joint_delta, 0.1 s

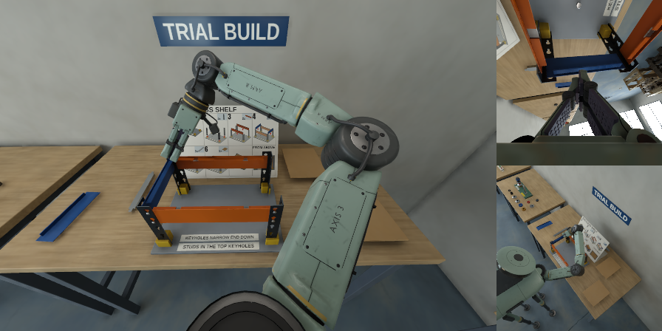R joints 44 113 -74 96 -34 82 146, 634 207 229, -26 54 -80, -96 -12 23, 0. Torso joints 616. Base. Head -2 40. Camera 241 -3 506, 77 -2 -64, -3 -100 0

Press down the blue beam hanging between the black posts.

R478502548531380514487500 B500500500
